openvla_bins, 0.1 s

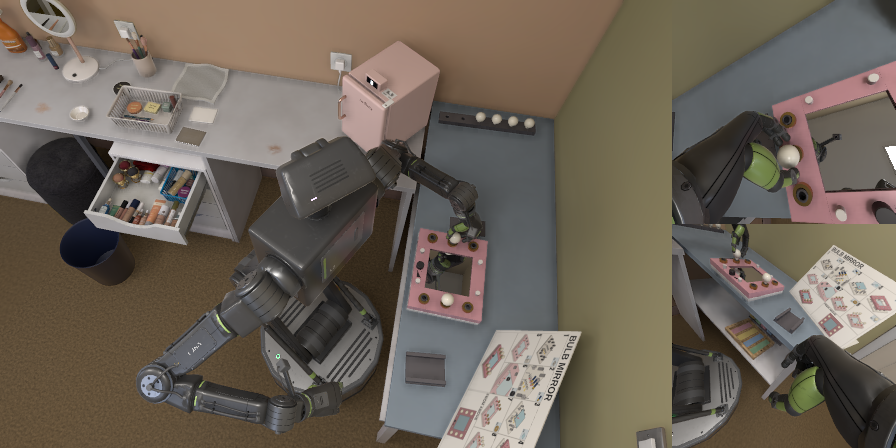R -27 441 1269, -2 24 97, 98 -18 6, 26, tips 15 18 124, 15 75 126, 6 43 74, -10 40 66, -21 39 59. L 391 41 1532, -35 50 79, -93 -8 -36, 43, tips 15 -18 124, 24 -75 125, 7 -76 125, -10 -40 66, -22 -39 59. Base. Camera 1441, 0 -49 -87

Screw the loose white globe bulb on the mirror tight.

128 128 128 128 128 128 70 128 128 128 128 128 128 128 128 128 128 128 128 128 128 128 128 127 128 129 129 128 93 128 123 128 128 133 128 128 132 128 128 128 128 128 128 128 128 128 128
